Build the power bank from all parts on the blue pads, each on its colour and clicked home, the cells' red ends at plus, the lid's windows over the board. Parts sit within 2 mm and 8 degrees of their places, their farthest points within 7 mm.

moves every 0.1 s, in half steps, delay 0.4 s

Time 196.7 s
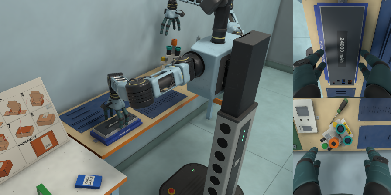C531 R541646704500600500434500425112t519434631i519566631m481566631r481434631e615608690 L469713554500600500425500566081t519548631i519451630m481451630r481549630e498636486

L502506499t500495498i500507498m500507498r500493498
L502512499t500488495i500517495m500516495r500484495
L503518500t500500499i500500499m500500499r500500499
L503522500t500498499i500505497m500505497r500495497
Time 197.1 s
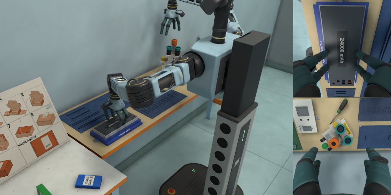C531 R541646704500600500434500425112t519434631i519566631m481566631r481434631e615608690 L469714554500600500425500566055t519536624i519465624m481465623r481535623e498636486

L501526502t500508499i500489499m500489500r500511500
L500524500t500509499i500488500m500489500
L500518500t500511500i500486501m500487501r500512501
L502496499t500510501i500486501m500487502r500512501
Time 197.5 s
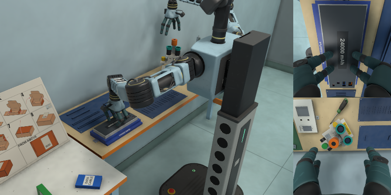C531 R541646704500600500434500425112t519434631i519566631m481566631r481434631e615608690 L469715554500600500425500566040t519529620i519473620m481473619r481527619e498636487

L500470497t500508501i500486501m500487502r500512501
L500450497t500507501i500489501m500489502r500510501
L503432498t500502500i500496500m500497500r500502500
L504418499t500499500i500500499m500501500r500499500
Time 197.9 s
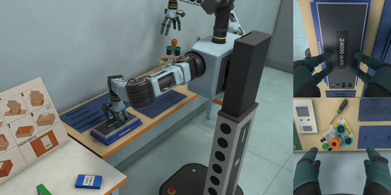C531 R542646705500600500434500425112t519434631i519566631m481566631r481434631e615608690 L469716554500600500425500566054t519535618i519466617m481466617r481533618e498636487

Re498502501 L503412500i500501500m500502499e511500492
L503424500i500501500
L502446499
L502472499m500501500
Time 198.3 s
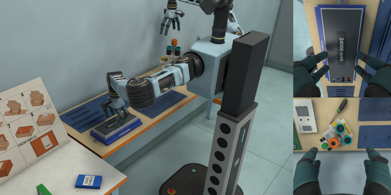C531 R541646704500600500434500425112t519434631i519566631m481566631r481434631e615608690 L469706554500600501425499566059t519538619i519462619m481462620r481538619e500635485

hold
hold
L502498499
hold
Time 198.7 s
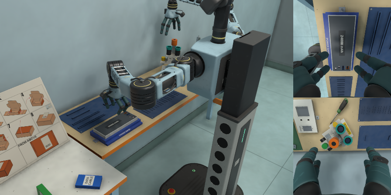C531 R541646704500600500434500425112t519434631i519566631m481566631r481434631e615608691 L469696554500600501425500566058t519537619i519463619m481463619r481537619e501635484

hold
hold
hold
hold
